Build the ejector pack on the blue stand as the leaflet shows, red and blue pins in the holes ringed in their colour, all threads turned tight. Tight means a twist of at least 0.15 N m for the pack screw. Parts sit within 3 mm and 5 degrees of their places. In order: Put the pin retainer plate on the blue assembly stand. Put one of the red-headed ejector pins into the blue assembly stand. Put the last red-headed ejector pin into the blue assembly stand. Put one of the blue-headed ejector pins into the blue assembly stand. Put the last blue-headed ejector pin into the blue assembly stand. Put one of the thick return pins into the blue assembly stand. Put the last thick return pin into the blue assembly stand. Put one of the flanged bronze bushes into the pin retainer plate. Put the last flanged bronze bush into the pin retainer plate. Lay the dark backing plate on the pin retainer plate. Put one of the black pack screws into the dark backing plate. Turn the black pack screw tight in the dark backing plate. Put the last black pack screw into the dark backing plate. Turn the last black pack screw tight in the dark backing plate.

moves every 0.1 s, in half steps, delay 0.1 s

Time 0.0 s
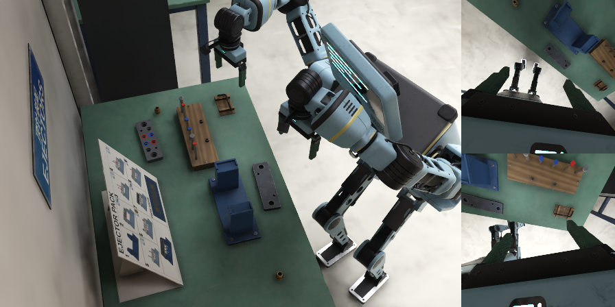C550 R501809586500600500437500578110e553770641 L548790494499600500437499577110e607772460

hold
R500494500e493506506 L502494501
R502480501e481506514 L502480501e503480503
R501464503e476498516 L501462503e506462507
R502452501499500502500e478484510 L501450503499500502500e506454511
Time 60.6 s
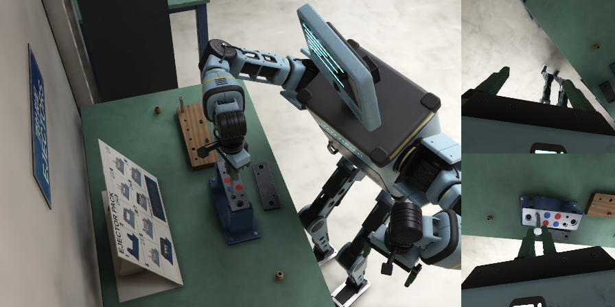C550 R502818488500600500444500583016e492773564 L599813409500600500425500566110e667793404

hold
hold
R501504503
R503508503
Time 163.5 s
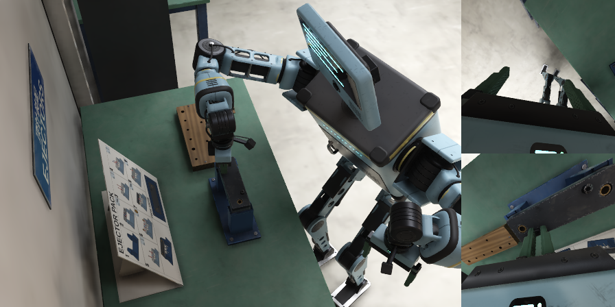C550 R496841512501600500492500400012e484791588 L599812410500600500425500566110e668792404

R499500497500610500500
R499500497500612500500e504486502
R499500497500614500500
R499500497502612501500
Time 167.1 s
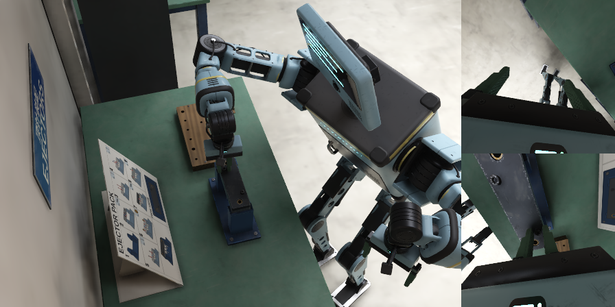C550 R496841512501600500404500473020e485787588 L599813410500600500425500566110e668792404

R500498500500388500500e498506499
R500500500500388500500
R500500500500388500500
R500502500500388500500e497510501
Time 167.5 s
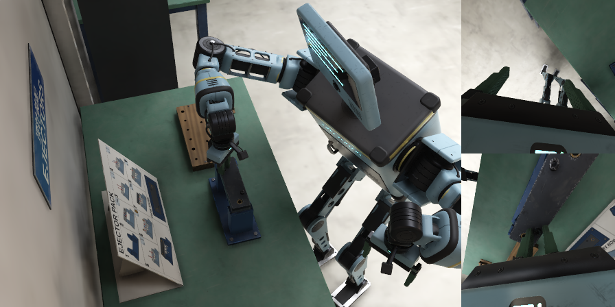C550 R496841512501600500456500410020e484789588 L599813410500600500425500566110e668792404

R500500500500388500500
R500500500500388500500
R500500500500388500500e497512501
R500500500500390500500
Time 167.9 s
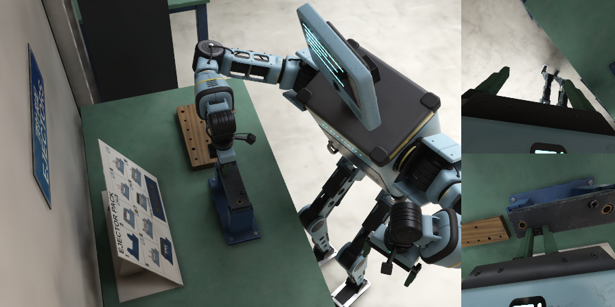C550 R496841512500600500538500407020e483792588 L599813410500600500425500566110e668792404

R500500500498390499500e499506502
R501500498498388499500
R500500500500386500500
R500500500500396500500e499506497
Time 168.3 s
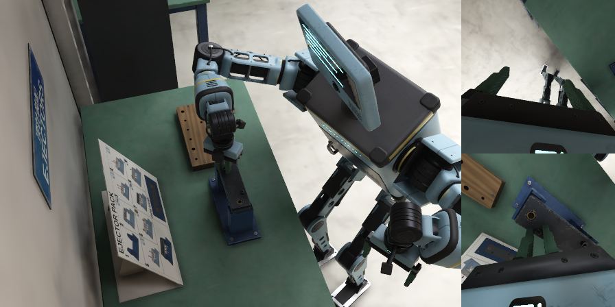C550 R496841512500600500594500465020e483794588 L599813410500600500425500566110e668793404

R500500500500434500500
R500500500
hold
R500500500500500500480
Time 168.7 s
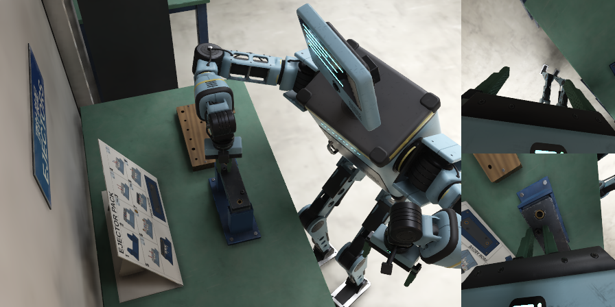C550 R496841512500600500600500505020e483795587 L599813410500600500425500566110e668793404

hold
hold
hold
hold
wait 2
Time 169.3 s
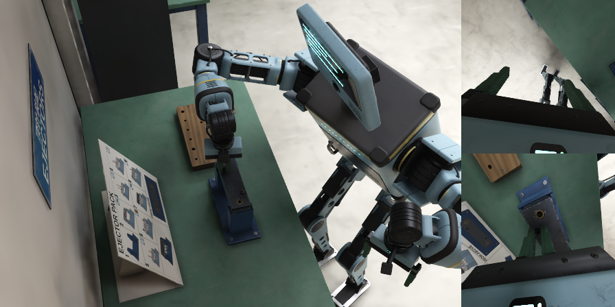C550 R496841512500600500600500505012e483795587 L599813410500600500425500566110e668793404

hold
R500500500500548500500
R500500500500594500500
R500500500500610500500e503488499
R500500500500610500500
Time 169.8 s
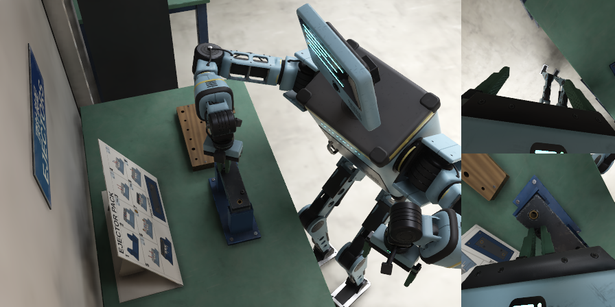C550 R496841512500600500592500461012e483795587 L599813410500600500425500566110e668793404

R500500500500610500500
R500500500500610500500e503488499
R500500500500612500500
R500500500500612500500e503486497
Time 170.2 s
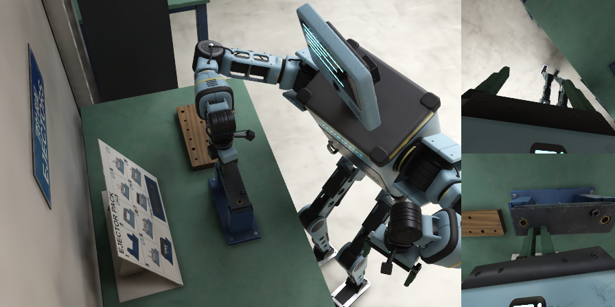C550 R495841512500600500533500406012e483792588 L599813410500600500425500566110e668792404

R501500498500610500500
R501500498500610500500e503486497
R501500498500612500500
R501500498500612500500
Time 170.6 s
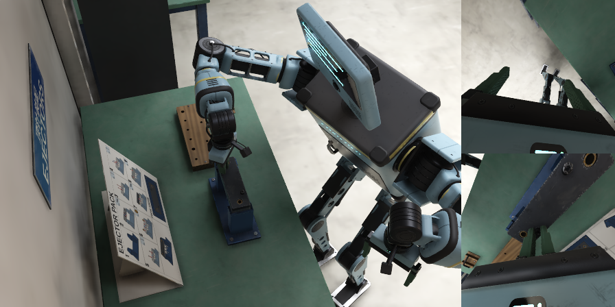C550 R495841512500600500452500412012e484790588 L599813410500600500425500566110e668792404

R501500498500610500500e503488497
R501500498500610500500
R499500497500612500500e504482500
R499500497500612500500
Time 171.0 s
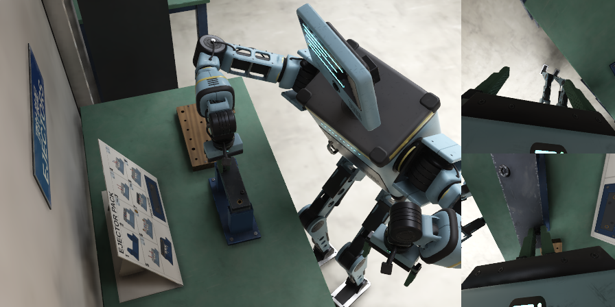C550 R496841512500600500403500476012e485787588 L599813410500600500425500566110e668793404

R499500497500612500500
R499500497500612500500e504486500
R499500497498612499500
R499500497499614502500
